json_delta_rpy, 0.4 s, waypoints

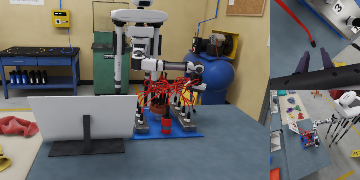R 694 290 94, -11 7 -99, -63 -78 1, 32. Base. Camera 1907 -282 605, -93 14 -33, 14 99 4

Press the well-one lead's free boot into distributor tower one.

{"arm": {"position": {"x": 4.4, "y": 4.7, "z": -35.6}, "rotation": {"roll": 3.9, "pitch": 4.3, "yaw": -1.9}}, "base": {"forward": -0.4, "left": -0.1, "turn_left": 0.0}}
